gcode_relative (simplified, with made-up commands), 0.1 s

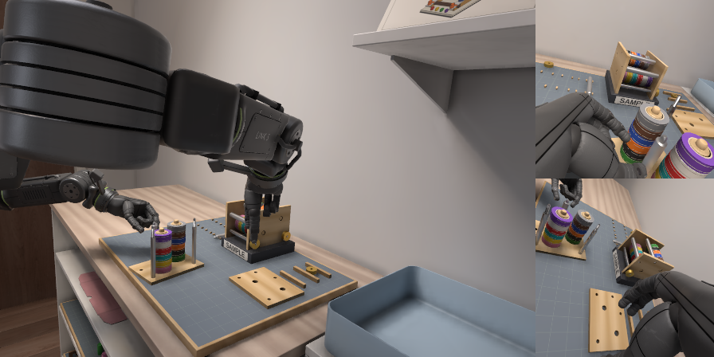R 410 -324 191, 0 0 -100, 62 79 0, 53, tips 13 6 104, 20 72 105, 5 72 105, -8 34 56, -18 32 50. L 372 16 102, 6 -85 -52, -100 -8 3, 15, tips 13 -20 105, 13 -59 105, 5 -36 62, -8 -34 55, -18 -32 50. Base. Camera 19 -768 401, 67 71 -20, 73 -68 6

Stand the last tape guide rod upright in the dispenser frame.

T1 G91 G1 X0.0 Y0.0 Z0.0 A0.0 B0.0 C0.0 S53.8
T2 G91 G1 X0.0 Y0.0 Z0.0 A0.0 B0.0 C0.0 S15.3
